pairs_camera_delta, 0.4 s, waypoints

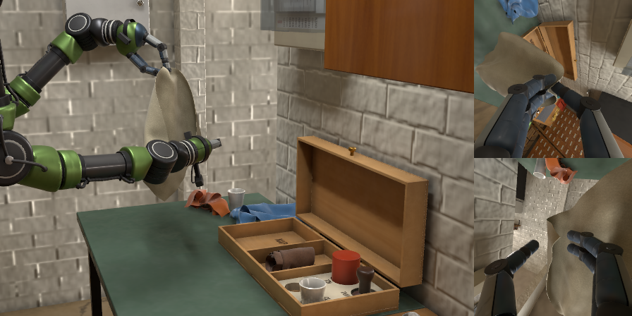R -100 -23 1571, 3 -5 100, -96 28 4, 44, tips 0 -31 146, 12 30 147, -12 30 147. L -181 -223 1555, 74 67 -4, 62 -71 -32, 0, tips 0 4 145, 12 -4 147, -12 -1 147. Base. Camera 586, 0 -97 -23

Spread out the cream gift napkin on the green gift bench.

R: position x=-2 y=+2 z=+9 rotation rx=-0.1 ry=+0.1 rz=+0.1 grip=-1 thumb thumb_x=+0 thumb_y=+0 thumb_z=+0 index index_x=+0 index_y=+0 index_z=+0 middle middle_x=+0 middle_y=+0 middle_z=+0 | L: position x=+0 y=+0 z=-1 rotation rx=+0.4 ry=-0.2 rz=+0.2 thumb thumb_x=+0 thumb_y=-24 thumb_z=-15 index index_x=+0 index_y=+21 index_z=-11 middle middle_x=+0 middle_y=+21 middle_z=-11 | base forward=+0 left=+0 turn_left=+0.0
